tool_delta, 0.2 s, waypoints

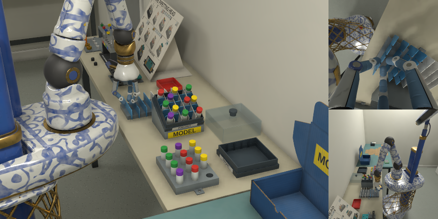R -146 761 1514, 0 100 -1, 94 1 34, 16, tips 0 -16 147, 14 8 146, -13 8 147. Base. Camera 818, -1 47 88, 100 2 0

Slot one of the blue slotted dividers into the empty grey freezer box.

R500499511500500500501t500500500i499500501m500500500 B500500500
